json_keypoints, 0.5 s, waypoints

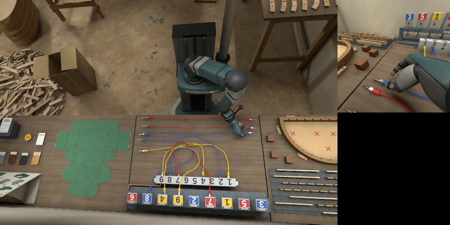R 352 310 45, -3 65 -76, 100 1 -3, 12, tips 15 28 125, 16 65 126, 7 44 74. Base. Camera 755 30 1388, -37 -14 -92, -5 99 -14
{"arm": {"points": [355.6, 232.7, 137.0, 336.7, 310.1, 45.9, 368.3, 310.2, 44.9], "thumb": [15.2, 28.0, 124.6], "index": [15.5, 65.3, 125.8], "middle": [6.5, 44.0, 74.2]}, "base": [0.0, 0.0, 0.000]}

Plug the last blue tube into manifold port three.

{"arm": {"points": [355.8, 250.3, 105.0, 334.5, 328.2, 14.8, 366.9, 329.3, 13.9], "thumb": [15.3, 27.5, 123.9], "index": [15.3, 65.4, 125.0], "middle": [6.5, 44.1, 74.3]}}
